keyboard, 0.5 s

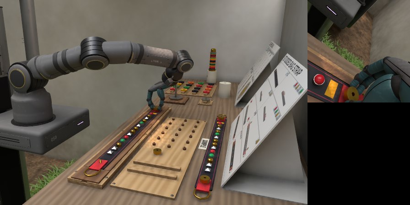R 12 325 1040, 0 100 0, -82 0 57, 18, tips 12 23 104, 20 54 105, 6 53 105. Base. Camera 1140, 0 28 96, 100 -1 0

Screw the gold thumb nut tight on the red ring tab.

> r1 e61 x18 thumb 1 11 -4 index -1 -7 -1 middle -1 -5 -2
